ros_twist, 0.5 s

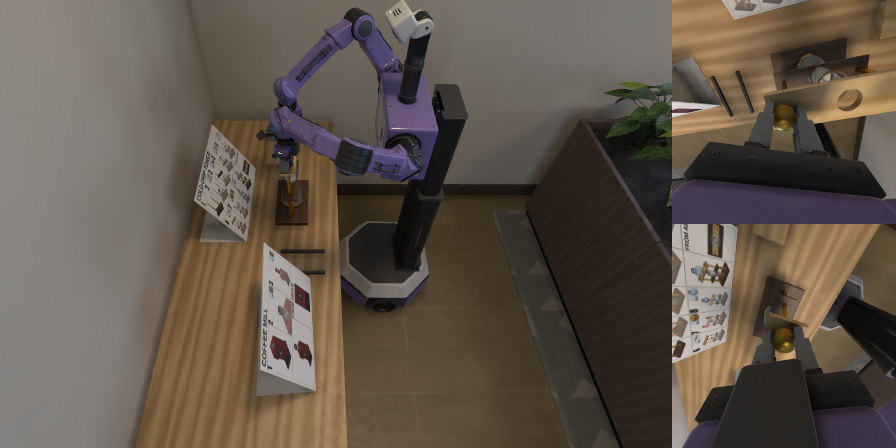R 480 -33 1042, 0 0 -100, -85 -53 0, 29. L 476 147 1040, 0 0 -100, -35 -94 0, 29. Base. Camera 343 1217 2109, -3 -60 -80, -100 1 4

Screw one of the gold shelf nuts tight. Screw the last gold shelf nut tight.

right_twist: {linear: {x: 0.000, y: 0.000, z: 0.000}, angular: {x: 0.01, y: 0.01, z: -0.01}}
right_gripper: {position: 0.044}
left_twist: {linear: {x: 0.001, y: 0.001, z: 0.000}, angular: {x: 0.00, y: 0.00, z: 0.00}}
left_gripper: {position: 0.044}
cmd_vel: {linear: {x: 0.000, y: 0.000}, angular: {z: 0.000}}
